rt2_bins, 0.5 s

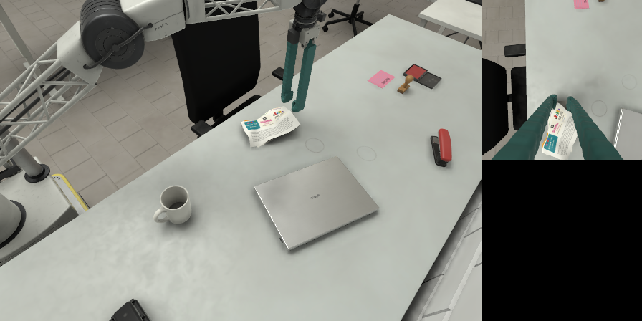R 508 1050 833, 1 9 -100, 98 -19 0, 35. Camera 943 306 1535, -41 45 -79, 70 71 4

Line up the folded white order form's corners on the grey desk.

0 129 129 106 124 128 126 208
